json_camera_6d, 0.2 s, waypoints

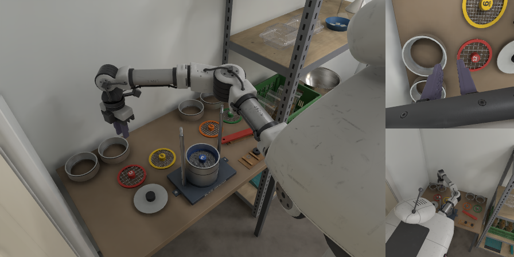R -250 15 965, 2 75 66, 81 37 -45, 24. Base. Camera 809, -2 -73 -68
{"arm": {"position": [-0.250, 0.015, 0.965], "rotation": [0.583, -0.549, 0.599, 0.812, 0.373, -0.448], "gripper": 0.024}, "base": [0.000, 0.000, 0.000]}

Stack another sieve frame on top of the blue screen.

{"arm": {"position": [-0.268, 0.035, 0.989], "rotation": [0.545, -0.575, 0.610, 0.838, 0.357, -0.413], "gripper": 0.024}, "base": [0.000, 0.000, 0.000]}
